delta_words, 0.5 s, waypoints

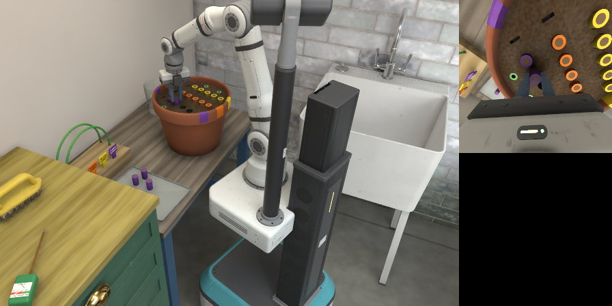R -206 805 1415, -1 100 1, 92 1 40, 22. Base. Camera 1046, 1 61 79, 100 -1 0

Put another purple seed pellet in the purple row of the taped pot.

R down 25 near 1 tipaway 0 close 9 B500500500
